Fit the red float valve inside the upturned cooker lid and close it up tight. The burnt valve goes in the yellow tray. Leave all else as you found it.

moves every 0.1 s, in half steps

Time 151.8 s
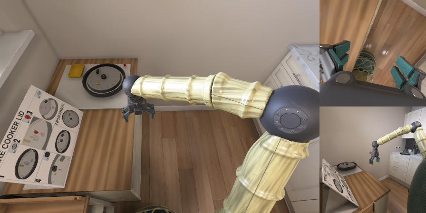C556 R479678353500600500598500519112e572570294

hold
B500500498
B500500492
B501500484
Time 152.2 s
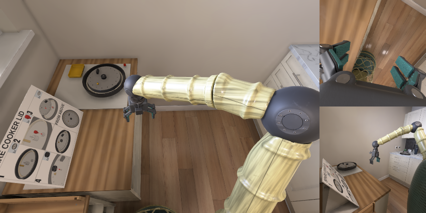C556 R482678354500600500599500517112e573570294

B501500477
R502500501 B501500469
B501500461
B501500454
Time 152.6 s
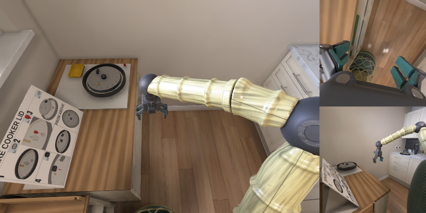C556 R498678355500600500600500507112e581570287

B502500448
R501500498 B502500442
B502500436
B502500431
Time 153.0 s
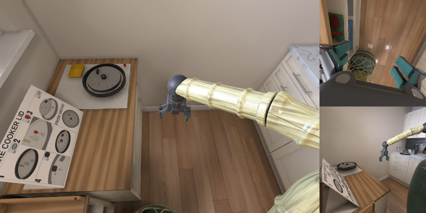C556 R523678355500600500600500492112e596570273

R500498500 B502500428
R500500500 B503500423
B503500420
B503500418
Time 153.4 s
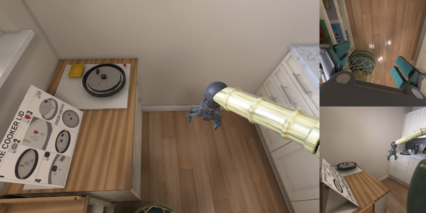C556 R563678345500600500594500466112e611570251

B503500417
R500498500 B502500416
B502500416
B503500416
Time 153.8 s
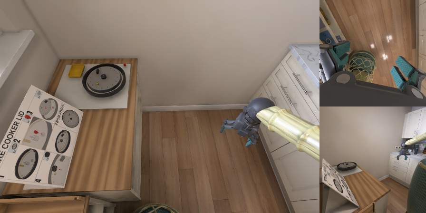C556 R598678326500600501583500444112e621570223

B503500418
B503500420
B503500423
B502500428
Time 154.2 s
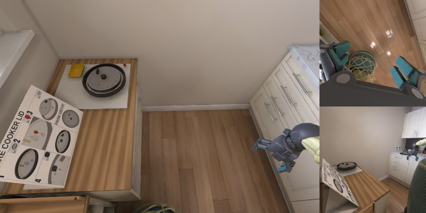C556 R626678301500600501567501426112e624570195

B502500432
R497500501 B502500437
B502500442
B502500448
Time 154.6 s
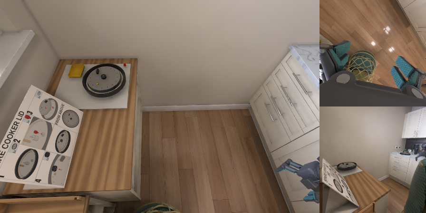C556 R643678278500600501553501415112e622570172

R499498502 B502500455
B501500462
R498500504 B501500469
B501500477
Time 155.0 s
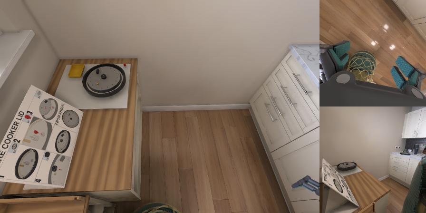C556 R651678263500600501543501410112e618570159

B501500485
R499500502 B500500493
B503500502
B512500514
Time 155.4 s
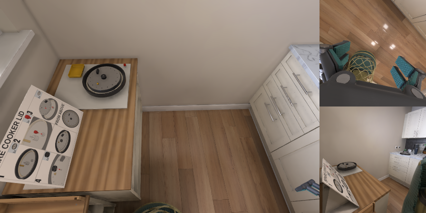C556 R652677262500600501542501409112e617570157

B523500527
R503504506 B533501538
B542502549
B550503557
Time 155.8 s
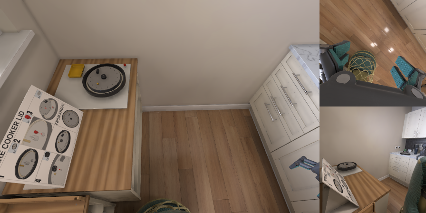C556 R657677288500600501553501415112e633570176

R500502504 B557503565
B562504570
B565504575
B568505577
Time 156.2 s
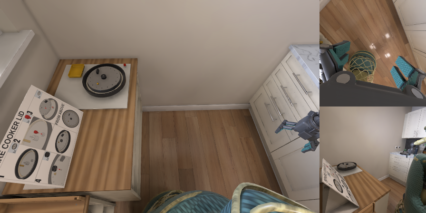C556 R658678332500600501570500429112e658570217

B567505576
B564504572
B560504567
B554503562
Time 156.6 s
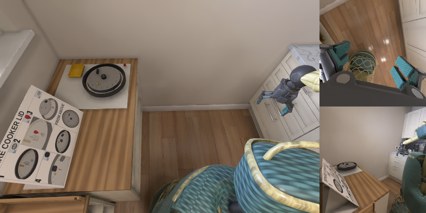C556 R650678376500600500584500446112e675570264

B546503552
B538502543
R499498497 B527501530
R502498496 B516501518
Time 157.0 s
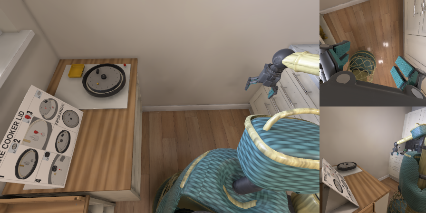C556 R642678398500600500589500455112e679570294

R501496494 B507501509
B502501507
B501501512
R500500500 B501501519
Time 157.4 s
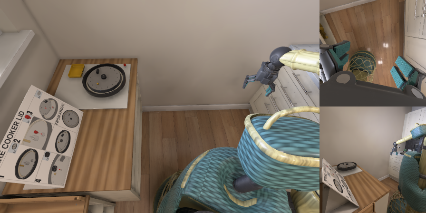C556 R639678401500600501591500458112e680570299

R499500502 B503501526
B504501532
B505501537
R497500501 B506501544
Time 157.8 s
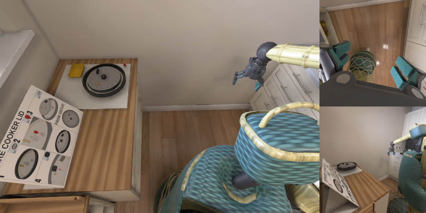C556 R627678408500600501594500466112e676570311

B507501550
B508501555
B509501559
B509501564
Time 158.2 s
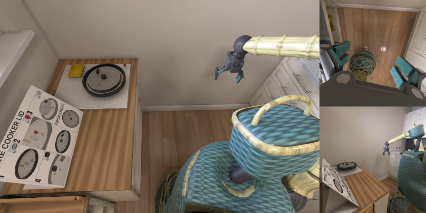C556 R599678421500600500599500484112e667570332

R497500501 B510501568
B511502572
B511502576
B511502579
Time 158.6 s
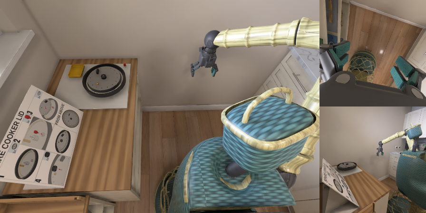C556 R563678429500600500600500507112e651570357

B512502581
R498500499 B512502582
B512502583
B512502584
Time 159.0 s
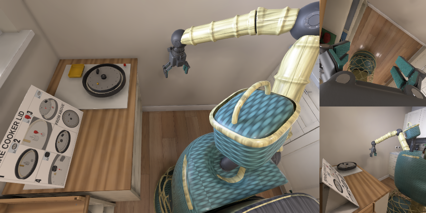C556 R523678429500600500595500531112e625570380

B512502584
B512502583
B511502582
B511502581
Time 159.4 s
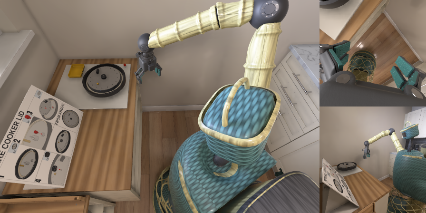C556 R483678418500600500584500554112e595570397

B511502578
B511502576
B510502573
B509502569
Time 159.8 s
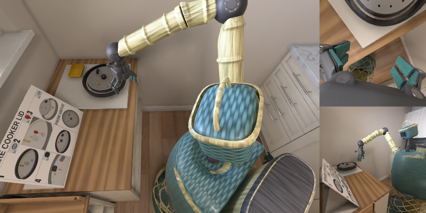C556 R455678402500600500571500570112e564570405

B508502564
B508502561
B508502555
R502500501 B507502549
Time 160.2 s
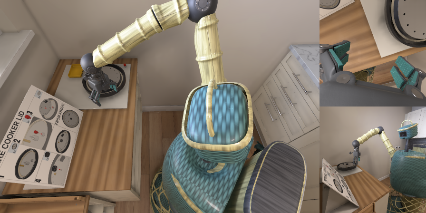C556 R430678381500600500556500583112e539570406

B505502543
B504502537
B504502532
B503502526
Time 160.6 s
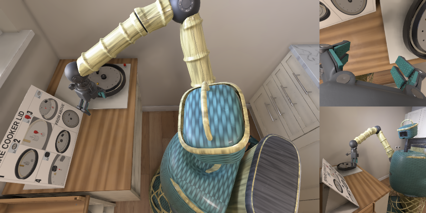C556 R419678369500600500547500588112e524570404

B501502518
R502498501 B500502512
R504498502
hold
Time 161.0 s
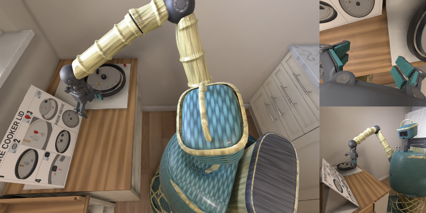C556 R416678366500600500545500589112e519570403

hold
hold
hold
hold
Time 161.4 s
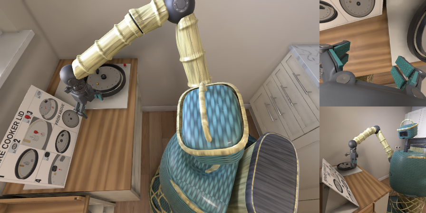C556 R416678365499600500544500590112e519570403

hold
R499500518500514500460 B500500500
R498500538500530500460
R497500564500550500460
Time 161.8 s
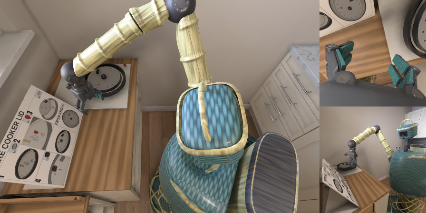C556 R416678371500600500558501582089e520569403

R497498589500568500460e515490492
R497498610500584500480e514490492
R495502627500596500500e507490483
R496500632503602499500e498490478
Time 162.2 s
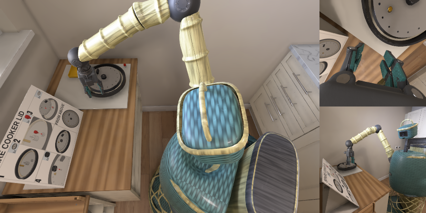C556 R415678396500600499596501529056e523567401

R495498634503602499500
R494500631503600499500
R494502629503600499500e470502479
R494502615503590499500
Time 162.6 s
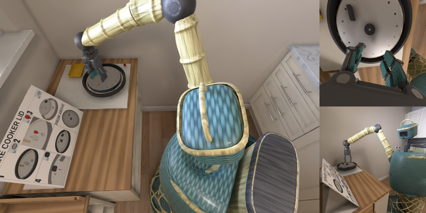C556 R414678424500600499590499456056e519567397

R498506597502576501500
R498520558502552501500
R497532526503530499500
R498524508503514499500
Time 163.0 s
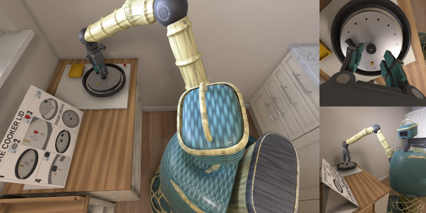C556 R413683435500600499570499429056e512569395

hold
hold
hold
hold
